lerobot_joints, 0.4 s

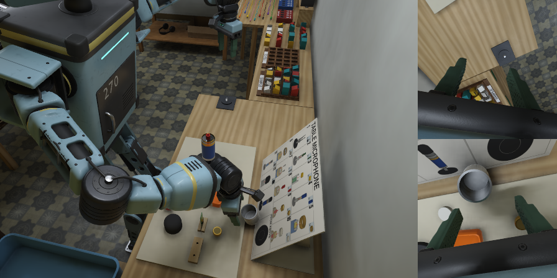R joints 87 37 -100 83 -106 58 -131, 549 -216 95, 22 10 -97, 4 -99 -9, 80. L joints 119 62 -96 116 -79 95 -76, 399 305 365, 1 0 -100, -77 63 -1, 62. Torso joints 502. Base. Camera 582 -687 889, -18 68 -71, 97 24 -2
{"right_j1.pos": 86.5, "right_j2.pos": 37.4, "right_j3.pos": -99.7, "right_j4.pos": 82.7, "right_j5.pos": -106.3, "right_j6.pos": 57.5, "right_j7.pos": -131.1, "right_grip.pos": 72, "left_j1.pos": 119.4, "left_j2.pos": 62.3, "left_j3.pos": -95.7, "left_j4.pos": 115.9, "left_j5.pos": -78.8, "left_j6.pos": 95.3, "left_j7.pos": -75.6, "left_grip.pos": 56, "t1.pos": 501.7, "forward.pos": 0.0, "left.pos": 0.0, "turn_left.pos": 0.0}

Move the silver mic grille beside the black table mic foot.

{"right_j1.pos": 86.1, "right_j2.pos": 37.0, "right_j3.pos": -99.3, "right_j4.pos": 82.4, "right_j5.pos": -107.5, "right_j6.pos": 55.7, "right_j7.pos": -130.5, "right_grip.pos": 72, "left_j1.pos": 119.4, "left_j2.pos": 62.4, "left_j3.pos": -95.7, "left_j4.pos": 115.9, "left_j5.pos": -78.8, "left_j6.pos": 95.3, "left_j7.pos": -75.6, "left_grip.pos": 56, "t1.pos": 501.7, "forward.pos": -0.2, "left.pos": 0.2, "turn_left.pos": 0.0}
